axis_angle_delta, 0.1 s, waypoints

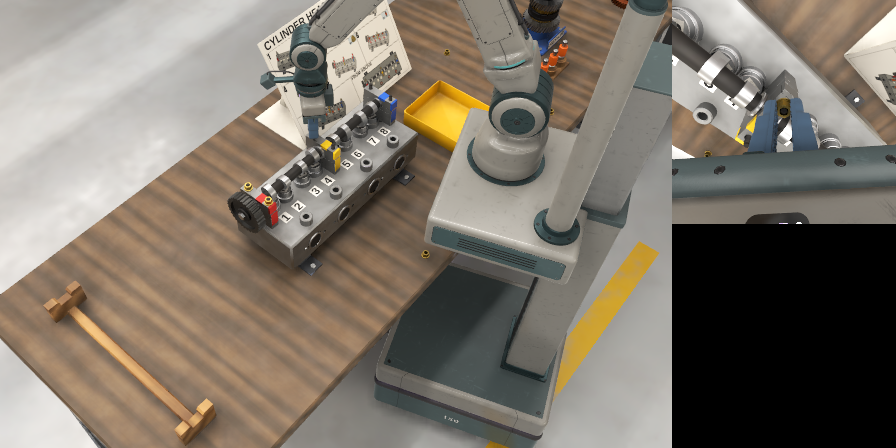R 468 91 204, -1 -1 -100, 48 -88 0, 12. Base. Camera 25 1101 1312, 22 -57 -80, -93 -36 0

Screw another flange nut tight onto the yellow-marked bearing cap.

position: 0.1 0.1 0.1; rotation: 0.00 0.00 -1.00 28.5; gripper: 0.6
base: 0.0 0.0 0.0
